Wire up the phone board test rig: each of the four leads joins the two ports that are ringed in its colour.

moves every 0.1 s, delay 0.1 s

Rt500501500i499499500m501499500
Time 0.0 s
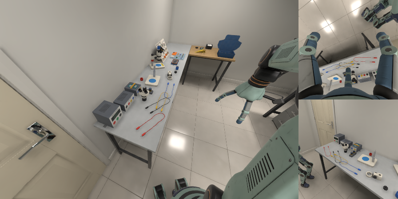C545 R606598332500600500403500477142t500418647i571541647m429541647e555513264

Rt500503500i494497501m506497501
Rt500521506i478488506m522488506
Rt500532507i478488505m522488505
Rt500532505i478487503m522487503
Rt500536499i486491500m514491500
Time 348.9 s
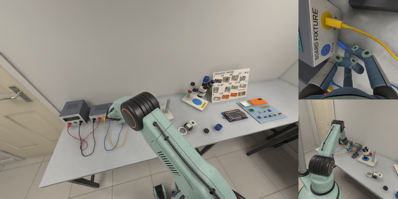C545 R442682368503590543493543410011t500528600i506501645m494502645e490566301

hold
hold
hold
hold
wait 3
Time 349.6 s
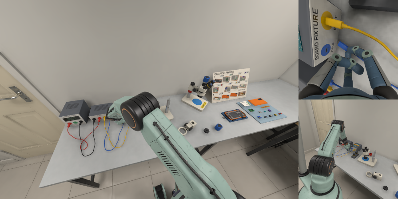C545 R442682368503590543493543410010t500527598i506502645m495503645e490566301

hold
hold
hold
hold
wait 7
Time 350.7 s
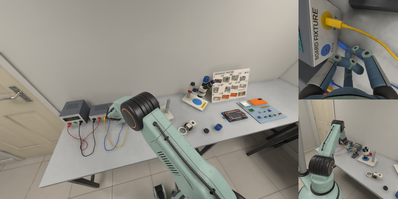C545 R442682368503590543493543410010t500527599i506502645m495503645e490566301

hold
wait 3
R500490499
R500478497500498500500
R502468491500493500500
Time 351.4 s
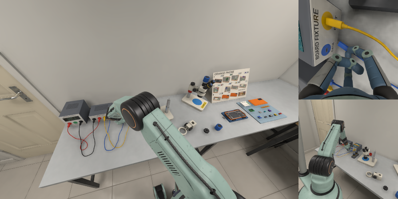C545 R442680368503590543493543410010t500527598i506502645m495503645e491564300

R505464485499488500500
R507469476499485500500
R508480472499485500500
R504502486500488500500
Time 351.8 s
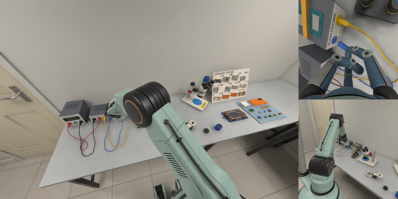C545 R444666362496591542508543410010t500526599i506502645m495503645e496550295

R499520505500491500500
R495520518
R495509521499499500500
R497501513
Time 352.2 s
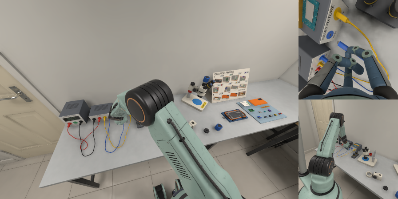C545 R444670360491591541520542412010t500527598i506502645m495503645e497551296

hold
hold
hold
hold
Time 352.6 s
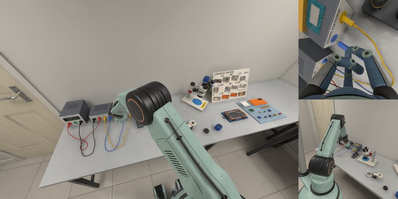C545 R443671365491591541520542411010t500527598i506502645m495503645e497553298

hold
hold
hold
hold
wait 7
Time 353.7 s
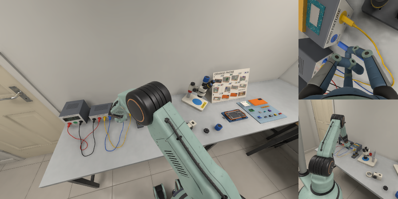C545 R443671365491591541520542411010t500527599i506502645m495503645e497553298

hold
hold
hold
hold
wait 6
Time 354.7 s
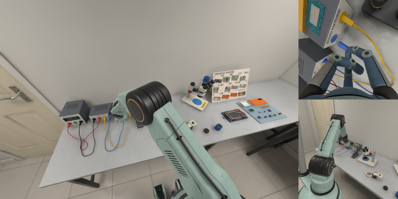C545 R443671365491591541520542411010t500527599i506502645m495503645e497553298

hold
hold
hold
hold
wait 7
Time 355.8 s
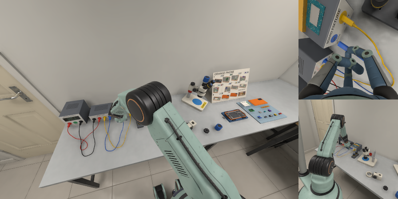C545 R443671365491591541520542411010t500527599i506502645m495503645e497553298

hold
hold
hold
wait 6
R500504503
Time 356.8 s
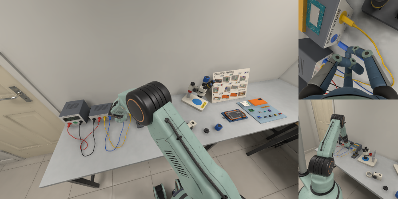C545 R443671365491591541520542411010t500526599i506502645m495503645e497553298

R499507506
R498505506
R498501505
hold
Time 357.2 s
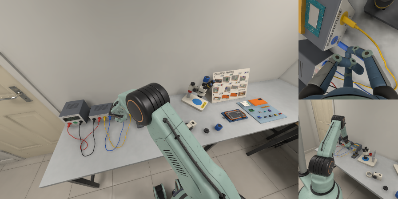C545 R442673367491591541520542411010t500527598i506502645m495503645e496555299

R500500501
hold
hold
hold
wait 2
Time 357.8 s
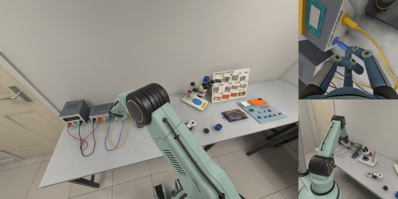C545 R442673367491591541520542411010t500526599i506502645m495503645e496556299

hold
hold
hold
hold
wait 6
